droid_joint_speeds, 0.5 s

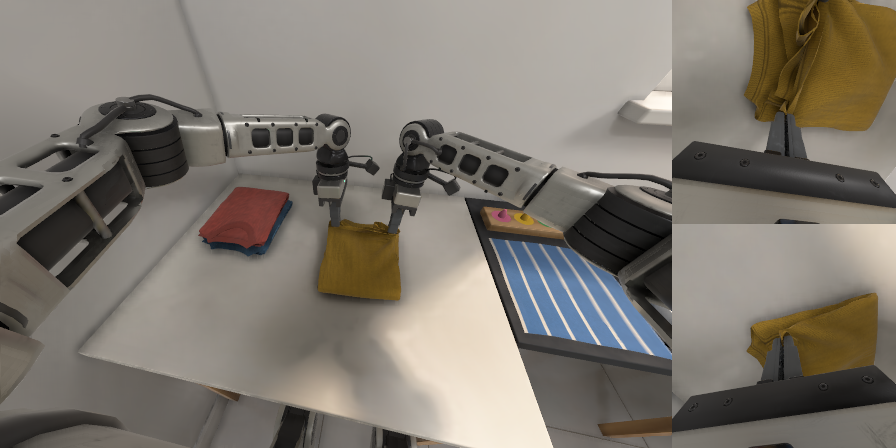R joints 79 14 -81 63 -94 93 -41, 517 -58 55, -14 7 -99, -99 1 14, 3. L joints 91 17 -103 66 104 -81 -44, 517 82 54, -14 -7 -99, -99 0 14, 2. Torso joints 302. Base. Camera 120 14 438, 70 12 -70, 17 -99 0

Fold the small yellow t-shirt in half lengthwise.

[0.00, -0.11, 0.00, -0.28, 0.04, 0.03, -0.16, 1.00, -0.06, -0.12, 0.02, -0.28, 0.05, -0.09, -0.15, 1.00, 0.000, 0.000, 0.000, 0.000]
